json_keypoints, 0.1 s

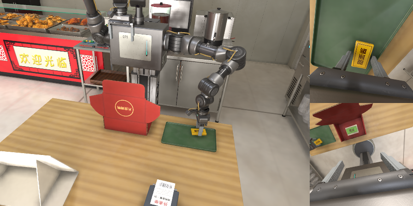R 317 -11 488, 0 0 -100, 0 -100 0, 110. L 399 477 27, 0 0 -100, -97 -26 0, 60. Base. Camera 1421 447 836, -82 -19 -54, -25 97 4
{"right": {"points": [317.4, -11.4, 608.2, 317.4, 53.6, 488.2, 317.3, -76.4, 488.3]}, "left": {"points": [398.8, 477.0, 147.0, 360.0, 466.7, 27.1, 437.1, 487.1, 26.9]}, "base": [0.0, 0.0, 0.000]}

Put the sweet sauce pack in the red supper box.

{"right": {"points": [316.9, -11.5, 608.3, 316.9, 53.4, 488.3, 316.8, -76.6, 488.4]}, "left": {"points": [398.1, 476.1, 140.3, 359.5, 465.8, 20.3, 436.7, 486.2, 20.3]}, "base": [0.1, 0.0, 0.000]}
